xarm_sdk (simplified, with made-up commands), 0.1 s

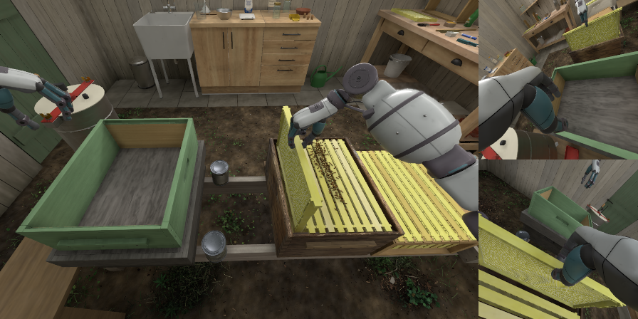R 689 -212 950, -1 6 -100, -2 100 6, 7, tips 22 40 153, 24 79 154, 9 56 78. L 653 550 1085, 1 0 -100, -58 81 -1, 58, tips 22 -18 153, 30 -97 155, 6 -97 154. Base. Head 0 49. Camera 204 0 1419, 66 0 -75, 0 -100 0
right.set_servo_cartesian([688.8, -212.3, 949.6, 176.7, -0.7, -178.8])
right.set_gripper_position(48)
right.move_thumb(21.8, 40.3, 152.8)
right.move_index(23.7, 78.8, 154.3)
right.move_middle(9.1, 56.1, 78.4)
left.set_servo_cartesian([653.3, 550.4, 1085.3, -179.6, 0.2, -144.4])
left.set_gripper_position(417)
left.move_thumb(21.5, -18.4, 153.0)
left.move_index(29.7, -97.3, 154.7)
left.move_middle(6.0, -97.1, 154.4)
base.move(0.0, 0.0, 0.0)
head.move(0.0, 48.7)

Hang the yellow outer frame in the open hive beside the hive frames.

right.set_servo_cartesian([688.4, -212.3, 940.6, 176.7, -0.6, -178.8])
right.set_gripper_position(0)
right.move_thumb(26.5, 75.1, 138.0)
right.move_index(29.5, 43.8, 139.1)
right.move_middle(9.1, 56.1, 78.3)
left.set_servo_cartesian([653.0, 550.1, 1085.6, -179.6, 0.2, -144.4])
left.move_thumb(21.7, -18.4, 153.0)
left.move_index(29.7, -97.4, 154.7)
left.move_middle(6.0, -97.1, 154.5)
base.move(0.0, -0.1, 0.0)
